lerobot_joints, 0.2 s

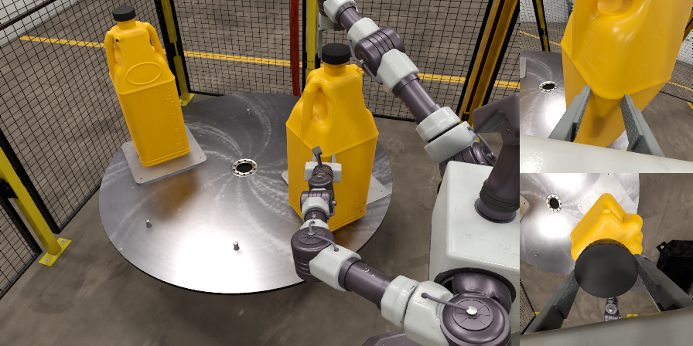R joints 129 30 135 21 -55 114 152, 464 -613 715, 0 0 -100, -96 -29 0, 88. L joints 72 -22 -105 61 1 -6 -100, 455 -456 419, 16 -95 -26, -99 -17 0, 50. Torso joints 532. Camera 256 620 1326, 28 -69 -67, -94 -32 -6
{"right_j1.pos": 129.0, "right_j2.pos": 29.6, "right_j3.pos": 135.5, "right_j4.pos": 21.0, "right_j5.pos": -54.9, "right_j6.pos": 113.6, "right_j7.pos": 151.6, "right_grip.pos": 85, "left_j1.pos": 72.1, "left_j2.pos": -22.3, "left_j3.pos": -104.5, "left_j4.pos": 61.2, "left_j5.pos": 0.8, "left_j6.pos": -6.5, "left_j7.pos": -99.7, "left_grip.pos": 48, "t1.pos": 532.4}

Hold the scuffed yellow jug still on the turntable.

{"right_j1.pos": 128.6, "right_j2.pos": 29.6, "right_j3.pos": 135.8, "right_j4.pos": 21.3, "right_j5.pos": -56.0, "right_j6.pos": 113.4, "right_j7.pos": 151.1, "right_grip.pos": 100, "left_j1.pos": 72.1, "left_j2.pos": -23.1, "left_j3.pos": -104.7, "left_j4.pos": 60.2, "left_j5.pos": 0.7, "left_j6.pos": -6.5, "left_j7.pos": -99.8, "left_grip.pos": 54, "t1.pos": 532.0}
